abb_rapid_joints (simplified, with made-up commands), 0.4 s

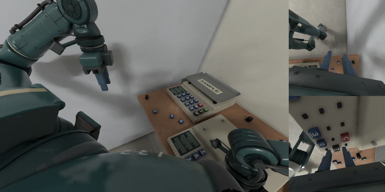R joints 89 37 -105 135 -84 99 46, 230 -180 82, -25 -36 -90, 80 -60 2, 32. L joints 103 84 -67 134 119 -114 3, 259 319 279, -1 -1 -100, 80 60 -2, 32. Torso joints 383. Base. Camera 98 44 495, 60 39 -70, 55 -84 0
T_ROB_R: MoveAbsJ [88.7,36.8,-104.8,134.8,-84.1,98.5,45.7], v10, fine, tool0;
T_ROB_R: g_MoveTo 31.9;
T_ROB_L: MoveAbsJ [103.2,84.4,-67.1,134.0,118.7,-113.9,3.2], v10, fine, tool0;
T_ROB_L: g_MoveTo 31.7;
Set_torso [383.0];
Set_base [0.0,0.0,0.0];

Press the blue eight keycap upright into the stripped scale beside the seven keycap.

T_ROB_R: MoveAbsJ [90.4,26.1,-100.8,120.7,-83.2,95.1,53.2], v300, fine, tool0;
Set_base [-0.2,0.0,0.0];
